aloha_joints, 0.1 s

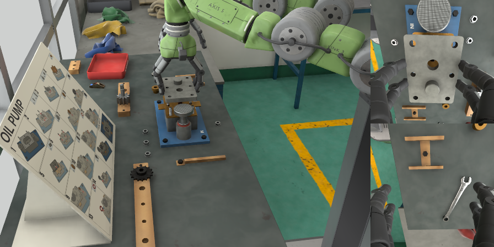R joints 33 -13 94 30 123 144 90, 445 -433 111, 0 0 -100, 100 1 0, 126, tips 18 -74 147, 18 74 146, -18 74 147, -18 -75 147. L joints -37 14 75 18 50 -135 -92, 491 -115 116, 1 0 -100, 100 1 1, 78, tips 19 48 147, 18 -47 147, -18 -47 147, -18 47 147. Torso joints 819. Base. Camera 584 834 606, -10 -84 -54, -99 12 -2
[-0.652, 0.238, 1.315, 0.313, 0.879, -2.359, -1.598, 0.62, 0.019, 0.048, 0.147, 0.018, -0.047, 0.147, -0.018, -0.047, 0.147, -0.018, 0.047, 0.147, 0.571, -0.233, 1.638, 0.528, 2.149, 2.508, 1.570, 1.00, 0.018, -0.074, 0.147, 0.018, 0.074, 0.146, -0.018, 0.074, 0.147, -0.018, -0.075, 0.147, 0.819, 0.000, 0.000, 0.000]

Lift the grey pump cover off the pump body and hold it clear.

[-0.652, 0.256, 1.341, 0.285, 0.902, -2.390, -1.575, 0.50, 0.019, 0.030, 0.145, 0.018, -0.019, 0.143, -0.018, -0.014, 0.141, -0.018, 0.012, 0.141, 0.571, -0.235, 1.639, 0.530, 2.149, 2.509, 1.569, 1.00, 0.018, -0.074, 0.146, 0.018, 0.074, 0.147, -0.018, 0.074, 0.147, -0.018, -0.074, 0.147, 0.819, 0.000, 0.000, 0.000]
